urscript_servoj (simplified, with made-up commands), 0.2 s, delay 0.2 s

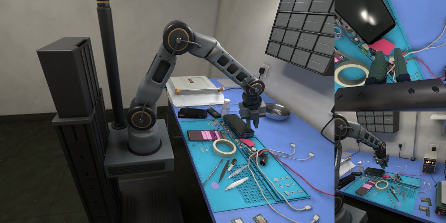R joints 7 17 108 1 39 -80, 529 -55 101, 27 -2 -96, 92 -30 26, 18. Torso joints 357. Camera 54 -635 541, 14 85 -51, 99 -15 2
servoj([0.1210, 0.3005, 1.8934, 0.0197, 0.6770, -1.3953])
rq_move(207)
set_torso([0.357])

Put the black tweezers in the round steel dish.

servoj([0.3089, 0.1715, 2.0601, 0.0353, 0.7477, -1.4387])
